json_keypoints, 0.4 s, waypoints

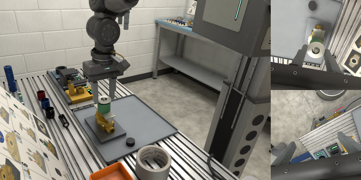R 412 -330 1129, 0 0 -100, 0 100 0, 110. L 572 95 990, 0 0 -100, 96 29 0, 45. Base. Camera 656 653 1325, -28 -83 -48, -96 29 6
{"right": {"points": [412.0, -329.8, 1249.3, 411.9, -394.8, 1129.3, 412.0, -264.8, 1129.3]}, "left": {"points": [571.7, 95.0, 1110.4, 602.8, 104.4, 990.4, 540.4, 85.5, 990.5]}, "base": [0.0, 0.0, 0.000]}

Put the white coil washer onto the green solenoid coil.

{"right": {"points": [412.1, -329.9, 1249.2, 412.0, -394.9, 1129.2, 412.1, -264.9, 1129.2]}, "left": {"points": [571.9, 94.9, 1104.9, 601.4, 103.7, 984.9, 542.5, 85.8, 984.9]}, "base": [0.2, 0.0, 0.000]}
